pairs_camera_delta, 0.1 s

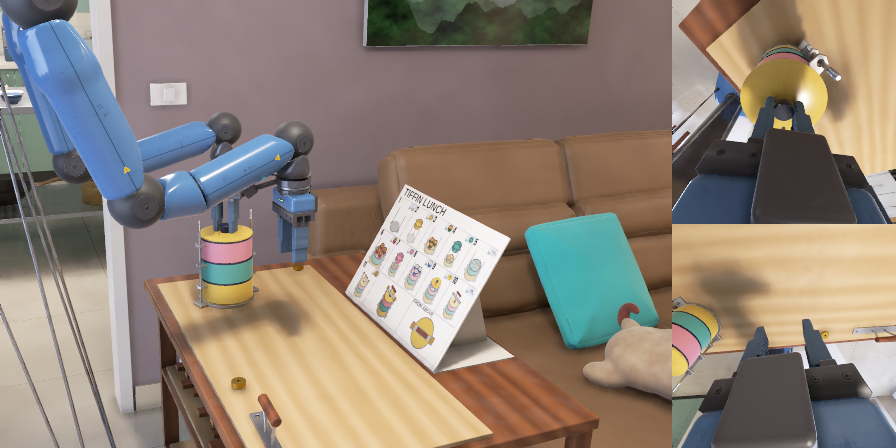R -85 53 1528, -3 95 31, 47 29 -84, 51. L -251 5 1755, -3 95 30, 95 12 -27, 27. Base. Camera 1539, 3 -95 -31

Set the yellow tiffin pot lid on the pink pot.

R: position x=+0 y=+0 z=+0 | L: position x=-1 y=+1 z=+1 grip=+16 | base forward=+0 left=+0 turn_left=+0.0
